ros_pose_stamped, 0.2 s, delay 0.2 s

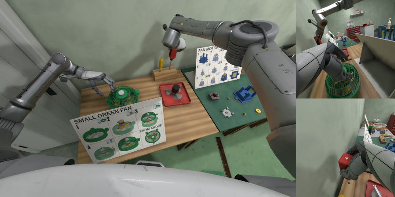R 883 -108 262, 57 22 -79, 38 -93 1, 35, tips 14 24 133, 25 75 135, 6 76 135, -11 73 131. L 506 271 209, -31 -39 -87, -34 90 -29, 50, tips 13 -18 134, 25 -84 135, 7 -84 135, -11 -85 132. Base. Head 5 56. Camera 129 8 730, 56 5 -83, 8 -100 0
right_pose: {position: {x: 0.8834, y: -0.1082, z: 0.2618}, orientation: {x: -0.928, y: -0.182, z: -0.319, w: 0.058}}
right_gripper: {position: 0.0352}
right_thumb: {thumb_x: 0.0143, thumb_y: 0.0241, thumb_z: 0.1335}
right_index: {index_x: 0.0247, index_y: 0.0750, index_z: 0.1353}
right_middle: {middle_x: 0.0064, middle_y: 0.0759, middle_z: 0.1351}
right_ring: {ring_x: -0.0113, ring_y: 0.0734, ring_z: 0.1310}
left_pose: {position: {x: 0.5057, y: 0.2709, z: 0.2092}, orientation: {x: 0.143, y: -0.955, z: 0.178, w: 0.188}}
left_gripper: {position: 0.0502}
left_thumb: {thumb_x: 0.0131, thumb_y: -0.0176, thumb_z: 0.1342}
left_index: {index_x: 0.0248, index_y: -0.0840, index_z: 0.1354}
left_middle: {middle_x: 0.0068, middle_y: -0.0840, middle_z: 0.1352}
left_ring: {ring_x: -0.0113, ring_y: -0.0847, ring_z: 0.1315}
base: {forward: 0.0000, left: 0.0000, turn_left: 0.000}
head: {pan: 0.082, tilt: 0.970}

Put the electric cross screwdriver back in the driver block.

right_pose: {position: {x: 0.8827, y: -0.1089, z: 0.2560}, orientation: {x: -0.929, y: -0.184, z: -0.317, w: 0.054}}
right_gripper: {position: 0.0201}
right_thumb: {thumb_x: 0.0173, thumb_y: 0.0641, thumb_z: 0.1185}
right_index: {index_x: 0.0225, index_y: 0.0522, index_z: 0.1281}
right_middle: {middle_x: 0.0062, middle_y: 0.0634, middle_z: 0.1300}
right_ring: {ring_x: -0.0116, ring_y: 0.0675, ring_z: 0.1303}
left_pose: {position: {x: 0.5061, y: 0.2710, z: 0.2080}, orientation: {x: 0.144, y: -0.955, z: 0.178, w: 0.188}}
left_gripper: {position: 0.0501}
left_thumb: {thumb_x: 0.0133, thumb_y: -0.0178, thumb_z: 0.1342}
left_ring: {ring_x: -0.0110, ring_y: -0.0849, ring_z: 0.1317}
head: {pan: 0.083, tilt: 0.969}
